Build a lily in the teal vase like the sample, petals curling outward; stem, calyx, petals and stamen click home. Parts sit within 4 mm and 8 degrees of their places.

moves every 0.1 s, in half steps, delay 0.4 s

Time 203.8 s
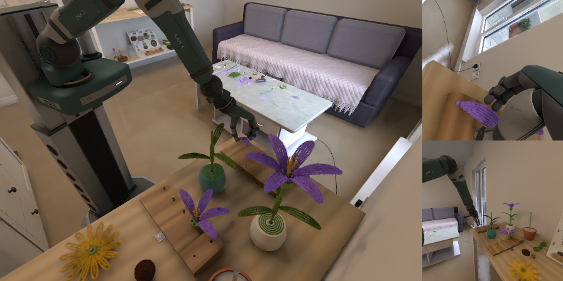C542 R530635405507595470597500524033t515523625i524571626m506571626e448512417

Rt501510497i499496499m500496498
Rt501510497m500495498
Ri500496499
hold
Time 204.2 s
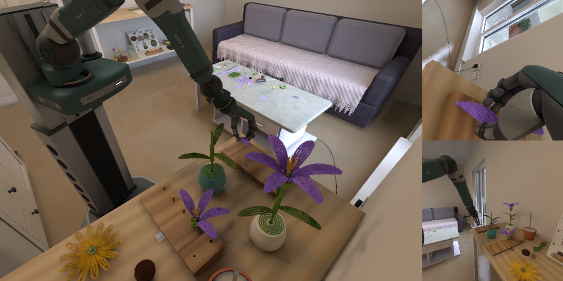C542 R529635405507595470597500524022t515529624i524566625m506566625e448512417

Ri499496499
Ri499496499
hold
R500498500
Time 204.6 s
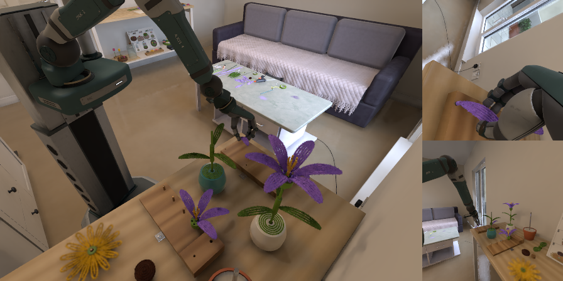C542 R529635405507595470597500524019t515531623i524565625m507565624e448512417

R500488500
R498476498
R486466496
R470458494500502500500
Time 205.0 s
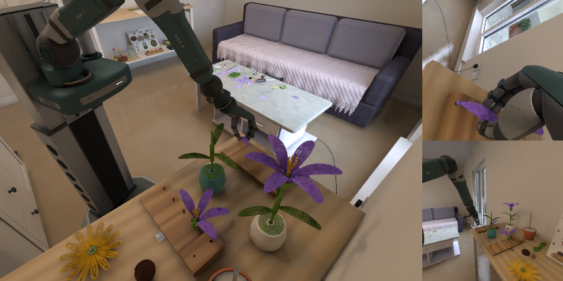C542 R530635405507595470597500524017t515532623i523564625m507564624e448512417

R444442489500504500500t500505499
R418428485500506500500i500496499
R400420483500506500500
R394418479500508500500t500505499m500497500
